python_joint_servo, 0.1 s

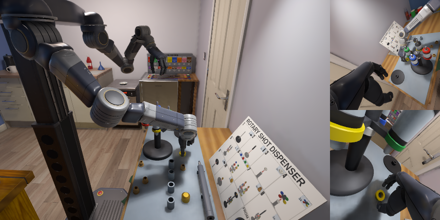R joints 17 54 -85 35 106 -53 -85, 551 -66 42, 0 0 -100, 10 100 0, 46, tips 15 16 125, 23 77 126, 6 77 126, -10 40 66, -21 39 59. L joints 64 56 -58 123 67 -95 5, 411 202 373, 0 0 -100, -83 56 0, 44, tips 15 -17 124, 24 -76 125, 6 -76 125, -10 -40 66, -22 -39 59. Torso joints 789. Base. Camera 485 -734 565, -3 91 -42, 100 4 0
right.servo_j([0.304, 0.947, -1.483, 0.618, 1.842, -0.923, -1.476])
right.gripper.move(0.046)
right.move_thumb(0.015, 0.016, 0.125)
right.move_index(0.023, 0.077, 0.126)
right.move_middle(0.006, 0.077, 0.126)
right.move_ring(-0.010, 0.040, 0.066)
right.move_little(-0.021, 0.039, 0.059)
left.servo_j([1.117, 0.977, -1.004, 2.141, 1.176, -1.665, 0.087])
left.gripper.move(0.044)
left.move_thumb(0.015, -0.017, 0.124)
left.move_index(0.024, -0.076, 0.125)
left.move_middle(0.006, -0.076, 0.125)
left.move_ring(-0.010, -0.040, 0.066)
left.move_little(-0.022, -0.039, 0.059)
torso.move(0.789)
base.move(0.000, 0.000, 0.000)

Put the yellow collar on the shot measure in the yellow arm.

right.servo_j([0.258, 0.926, -1.448, 0.537, 1.860, -0.920, -1.537])
right.move_index(0.023, 0.076, 0.126)
right.move_middle(0.006, 0.076, 0.126)
right.move_ring(-0.010, 0.041, 0.065)
left.move_little(-0.021, -0.039, 0.058)
